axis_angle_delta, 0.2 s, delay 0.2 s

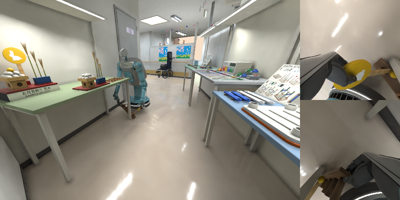R 368 -41 221, -34 79 -51, 7 -51 -85, 6, tips 14 32 125, 23 52 125, 4 55 126. L 254 324 246, -14 -86 -49, 44 -49 75, 4, tips 15 -34 124, 21 -53 126, 4 -54 125. Base. Camera 1389 1541 1036, -70 -62 -37, -66 75 -1

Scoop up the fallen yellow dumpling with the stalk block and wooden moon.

right position: -0.3 0.7 0.1; rotation: -0.03 -0.07 1.00 0.5; gripper: 0.0; thumb: 0.6 3.6 -1.7; index: -0.3 -2.0 -0.9; middle: 0.1 -1.1 -0.5
left position: 0.0 0.1 0.7; rotation: -0.97 -0.25 0.08 0.4; gripper: 0.0; thumb: 0.0 -1.6 -0.6; index: -0.1 1.0 -0.4; middle: 0.0 0.5 -0.2
